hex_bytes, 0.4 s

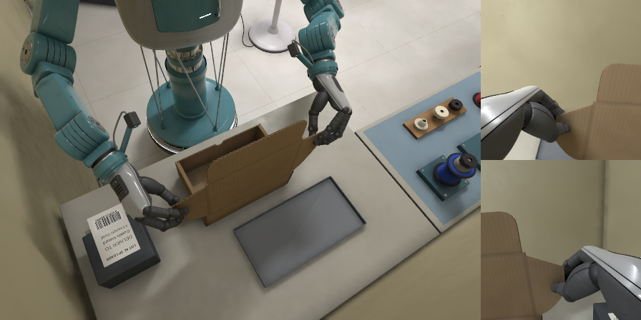R -78 578 189, 77 63 -4, 14 -23 -96, 0, tips 16 41 123, 22 52 125, 5 54 125. L 202 560 351, -36 64 -68, -76 23 61, 0, tips 15 -40 123, 21 -51 125, 5 -53 125. Base. Camera 742, 6 88 46, 100 -7 0

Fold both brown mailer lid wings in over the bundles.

81E7437E057773AA0DFFF8008008008008008008008008008188A67DFA84748613FFF800800800800800800800800800800800800
